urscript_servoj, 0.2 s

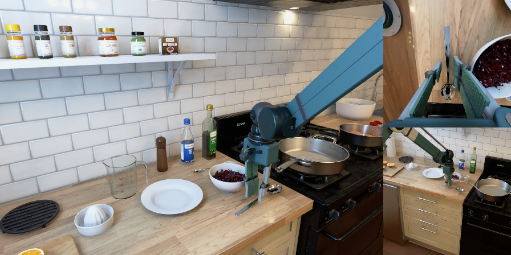R joints -26 52 131 0 90 69, 907 433 50, 0 0 -100, 68 73 0, 33. Torso joints 312. Camera 62 500 573, 93 20 -31, 20 -98 -1
servoj([-0.4568, 0.9086, 2.2929, 0.0047, 1.5710, 1.2033])
rq_move(204)
set_torso([0.312])

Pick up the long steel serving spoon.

servoj([-0.4576, 0.9162, 2.2966, 0.0049, 1.5712, 1.2039])
